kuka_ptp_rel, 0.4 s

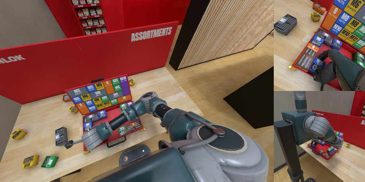R joints 48 5 -100 107 25 -88 110, 285 186 50, -30 17 -94, 95 1 -30, 52, tips 16 19 124, 24 86 126, 6 85 126, -10 42 57, -22 41 52. Torso joints 851. Base. Head -20 55. Camera 123 -26 711, 54 -19 -82, -34 -94 0

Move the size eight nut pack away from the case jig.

PTP_REL {A1 -0.55, A2 -0.08, A3 -0.22, A4 0.72, A5 -0.50, A6 -0.72, A7 0.64}
GRIP(79.5)
SET_thumb({thumb_x 0.0, thumb_y -2.7, thumb_z 0.0})
SET_index({index_x -0.7, index_y 3.7, index_z -0.6})
SET_middle({middle_x 0.1, middle_y 4.6, middle_z -0.6})
SET_ring({ring_x 0.0, ring_y -1.4, ring_z 3.9})
SET_little({little_x -0.7, little_y 0.6, little_z 3.9})
